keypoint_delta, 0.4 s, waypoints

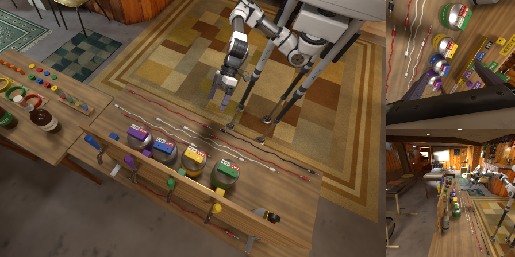R 135 669 489, -27 80 -54, 28 -47 -84, 110. Base. Camera 1085, 5 88 47, 100 -5 0

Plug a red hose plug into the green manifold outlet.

R511503498599520516431515528 B500500500
